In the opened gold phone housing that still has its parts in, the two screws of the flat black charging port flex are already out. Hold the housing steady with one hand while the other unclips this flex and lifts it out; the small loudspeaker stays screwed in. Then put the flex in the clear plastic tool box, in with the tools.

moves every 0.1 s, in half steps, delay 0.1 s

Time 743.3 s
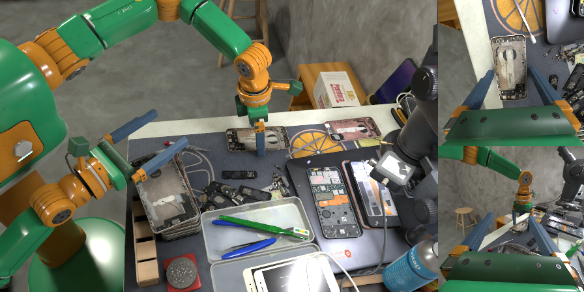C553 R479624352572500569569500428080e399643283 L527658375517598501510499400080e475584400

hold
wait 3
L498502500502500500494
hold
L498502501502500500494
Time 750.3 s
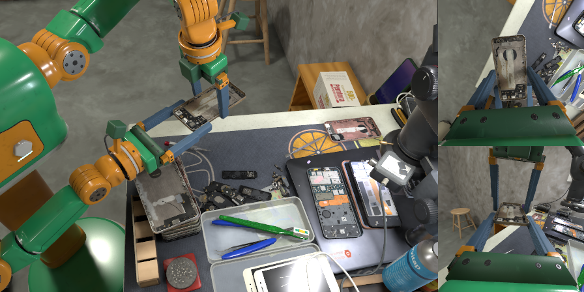C553 R491627363573500568568500427069e409639291 L498624370512599512569500427071e466574406

L498498500
L498480500500498500500
L498460500500496500500
L497460495502486500500
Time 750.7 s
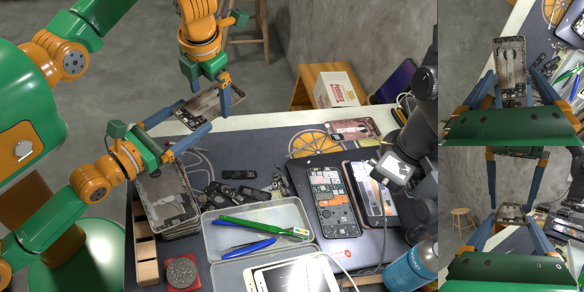C553 R492627363573500568568500427069e409639291 L498622370512599512569500428080e465573406

L496476493506474499494
L494486490506466499500
L494490490506464499494
L494492490506462499500
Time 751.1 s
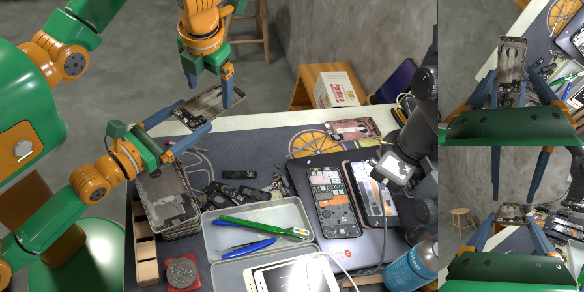C553 R491627363573500568568500427069e409639291 L498617369509598518582503443068e465565401

L494492492507462498494
L494492492505464497500
L494492490504464499494
L494492490506464499500
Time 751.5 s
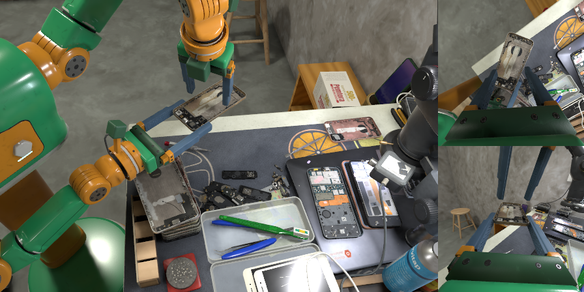C553 R491627363573500568568500427069e409639291 L497615367504597524594504467056e465560395

L496492491506464499494
L494494490504464499500
L494496490504464499494
L492500492507464498500
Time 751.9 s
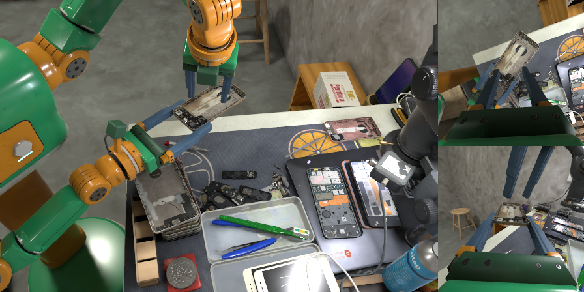C553 R491627363573500568568500427069e409639291 L496614365497596528600505494044e466557388

L492504490507464498494e513504481
L494506490506464499500e517510482
L494506490504464499494e516510483
L494506490504464499500e516510485
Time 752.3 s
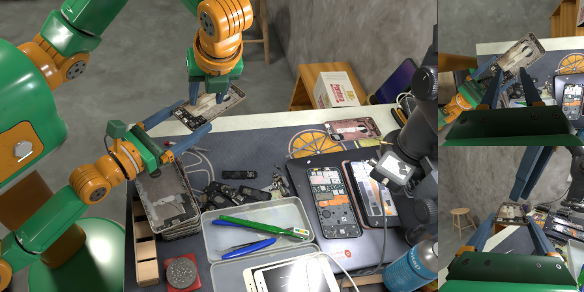C553 R491627363573500568568500427069e409639291 L495615363489594531598504521032e468557383

L493506488506464499494e514508485
L492506490506464499500
L492506490506464499497
L494506490504466499500e513514489
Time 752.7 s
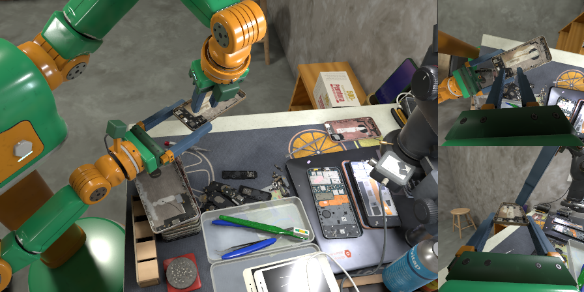C553 R491627363573500568568500427069e409639291 L494616361481593531589503546023e471558380

L494504490505468497500e514514493
L494504490504474499500e510510494
L494504492504480499500e510508494
R496500499 L495502495502486499500e507510498
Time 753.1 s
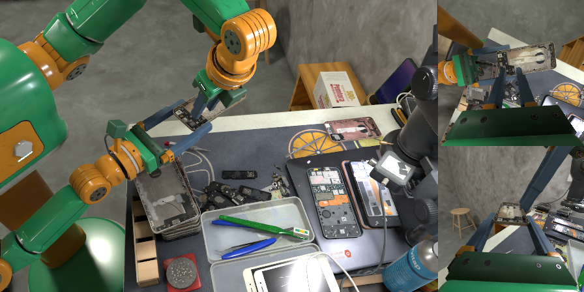C553 R491627363573500568568500427069e409639291 L494617359475592530577500564023e473560378

L497500497500490500500
hold
hold
hold
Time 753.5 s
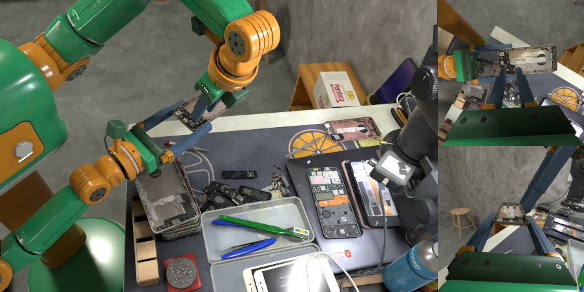C553 R491627363573500568568500427069e409639291 L494617358473592529572500569023e474561377

L496508501
L496520501500498498500
L498524501
L498520501500498500500
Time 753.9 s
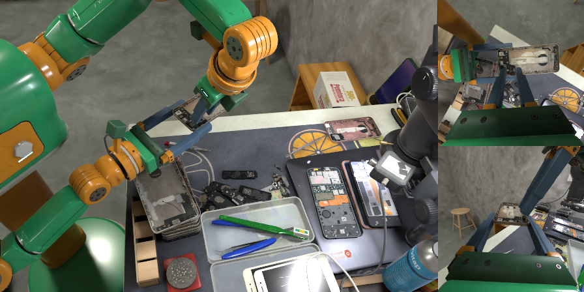C553 R491627363573500568568500427069e409639291 L494620359473592529572499569023e474562378

L498512500
L496506499
hold
hold
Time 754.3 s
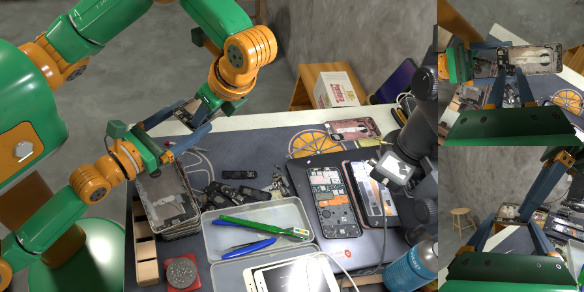C553 R491627363573500568568500427069e409639291 L494623359473592528572500570023e475563378

L498502500
hold
L498502500
L496502501
L496502501
